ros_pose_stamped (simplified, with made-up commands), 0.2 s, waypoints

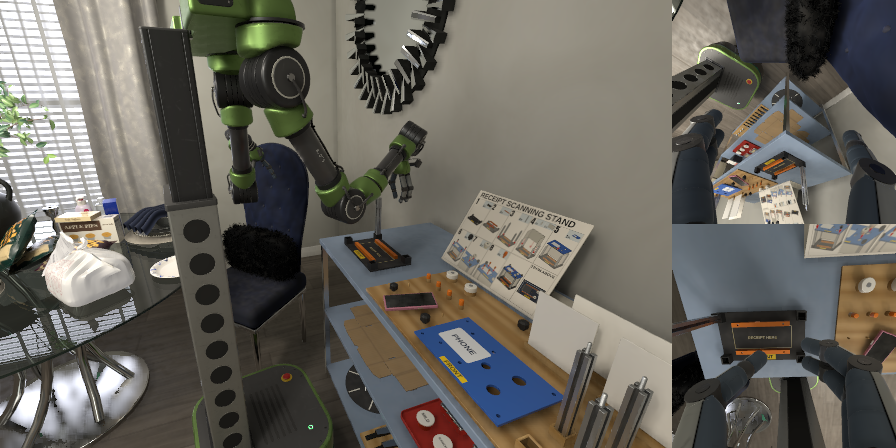R 584 -37 259, 5 0 -100, -9 -100 -1, 37, tips 0 -27 145, 12 27 146, -12 27 147. L 242 562 253, 16 -29 -94, 88 48 0, 126, tips 0 75 145, 12 -74 147, -12 -74 147. Base. Camera -157 -971 582, 43 84 -34, 89 -46 -2
right_pose: {position: {x: 0.5842, y: -0.0365, z: 0.2588}, orientation: {x: -0.999, y: 0.044, z: -0.024, w: 0.003}}
right_gripper: {position: 0.0368}
right_thumb: {thumb_x: 0.0000, thumb_y: -0.0272, thumb_z: 0.1451}
right_index: {index_x: 0.0115, index_y: 0.0267, index_z: 0.1462}
right_middle: {middle_x: -0.0115, middle_y: 0.0267, middle_z: 0.1468}
left_pose: {position: {x: 0.2415, y: 0.5619, z: 0.2531}, orientation: {x: 0.501, y: 0.849, z: -0.086, w: 0.146}}
left_gripper: {position: 0.1261}
left_thumb: {thumb_x: 0.0000, thumb_y: 0.0752, thumb_z: 0.1454}
left_index: {index_x: 0.0115, index_y: -0.0741, index_z: 0.1465}
left_middle: {middle_x: -0.0115, middle_y: -0.0741, middle_z: 0.1465}
base: {forward: 0.0000, left: 0.0000, turn_left: 0.000}

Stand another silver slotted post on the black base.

right_pose: {position: {x: 0.5645, y: -0.1128, z: 0.2582}, orientation: {x: -0.994, y: 0.105, z: -0.020, w: -0.001}}
right_gripper: {position: 0.0369}
right_thumb: {thumb_x: 0.0000, thumb_y: -0.0274, thumb_z: 0.1451}
right_index: {index_x: 0.0115, index_y: 0.0269, index_z: 0.1462}
right_middle: {middle_x: -0.0115, middle_y: 0.0268, middle_z: 0.1467}
left_pose: {position: {x: 0.2416, y: 0.5617, z: 0.2531}, orientation: {x: 0.501, y: 0.849, z: -0.086, w: 0.145}}
